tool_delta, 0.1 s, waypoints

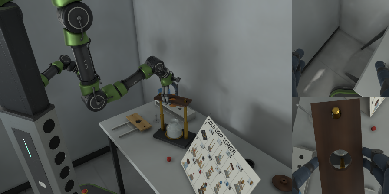R 78 702 1225, 17 98 -13, -59 -1 -81, 74, tips 0 -46 145, 12 45 147, -12 45 147. L -450 719 1589, 27 82 50, 88 0 -47, 126, tips 0 75 145, 12 -74 147, -12 -74 147. Base. Camera 1690, -5 48 87, 100 10 0

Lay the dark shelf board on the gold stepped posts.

R492500532500500499486t500524497i500480498m500480498 L500500501499500501500 B500500500
